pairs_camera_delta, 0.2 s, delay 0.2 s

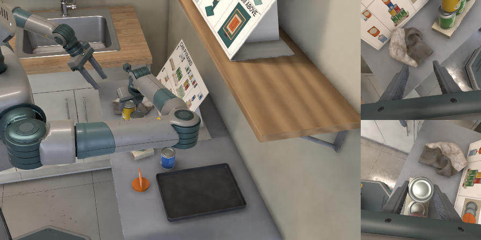R -214 -59 1692, -28 36 89, 89 -26 38, 57. L -357 -171 1814, 46 69 56, -34 72 -60, 60. Base. Camera 1225, 6 -76 -65

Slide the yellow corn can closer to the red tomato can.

R: position x=+4 y=-2 z=-10 rotation rx=+0.2 ry=-0.5 rz=-0.6 grip=-10 | L: position x=+0 y=+0 z=+0 | base forward=+0 left=+0 turn_left=+0.0
